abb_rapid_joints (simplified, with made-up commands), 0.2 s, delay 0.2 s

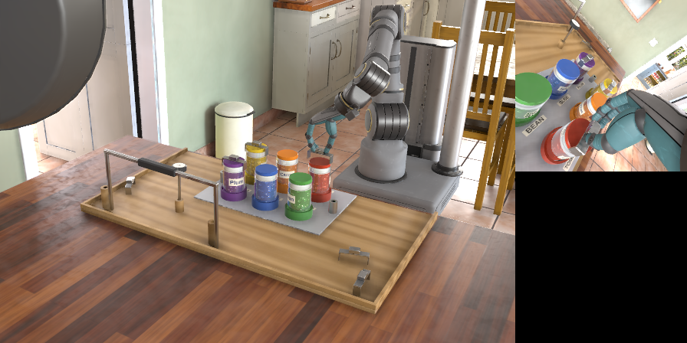R joints -36 -16 -24 124 -43 83 113, 343 -67 149, 0 -1 -100, 0 -100 1, 18, tips 13 24 104, 20 55 105, 5 55 105. Torso joints 534. Base. Camera 1581 474 705, -78 -46 -42, -51 86 2
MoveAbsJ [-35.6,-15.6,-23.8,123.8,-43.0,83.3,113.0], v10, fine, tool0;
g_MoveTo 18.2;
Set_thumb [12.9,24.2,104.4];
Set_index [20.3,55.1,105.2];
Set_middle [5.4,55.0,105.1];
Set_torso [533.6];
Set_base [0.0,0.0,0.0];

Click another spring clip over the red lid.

MoveAbsJ [-35.3,-14.3,-24.0,126.1,-43.2,80.2,114.7], v50, fine, tool0;
g_MoveTo 3.8;
Set_thumb [13.9,40.1,99.7];
Set_index [19.2,47.4,103.1];
Set_middle [4.5,47.2,102.0];
Set_base [0.0,0.1,0.0];
